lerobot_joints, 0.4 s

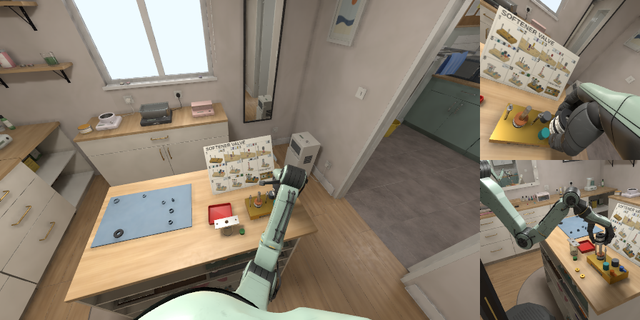R joints 59 23 112 11 -100 -14, 403 -457 215, 0 0 -100, 77 -64 0, 35, tips 19 29 149, 27 82 150, 4 83 150, -16 77 145. Torso joints 718. Camera 66 -46 860, 63 -40 -67, -54 -84 -1
{"j1.pos": 58.6, "j2.pos": 22.6, "j3.pos": 112.1, "j4.pos": 10.6, "j5.pos": -99.6, "j6.pos": -13.9, "grip.pos": 30, "thumb_x.pos": 19.5, "thumb_y.pos": 28.6, "thumb_z.pos": 148.7, "index_x.pos": 26.9, "index_y.pos": 82.0, "index_z.pos": 150.2, "middle_x.pos": 4.4, "middle_y.pos": 83.4, "middle_z.pos": 150.1, "ring_x.pos": -15.7, "ring_y.pos": 76.7, "ring_z.pos": 145.4, "t1.pos": 718.2}

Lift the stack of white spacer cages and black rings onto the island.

{"j1.pos": 63.3, "j2.pos": 16.3, "j3.pos": 109.0, "j4.pos": 3.2, "j5.pos": -89.2, "j6.pos": -6.2, "grip.pos": 17, "thumb_x.pos": 20.4, "thumb_y.pos": 44.2, "thumb_z.pos": 145.7, "index_x.pos": 26.6, "index_y.pos": 73.1, "index_z.pos": 148.2, "middle_x.pos": 4.9, "middle_y.pos": 76.9, "middle_z.pos": 148.1, "ring_x.pos": -15.7, "ring_y.pos": 77.4, "ring_z.pos": 145.5, "t1.pos": 718.3}
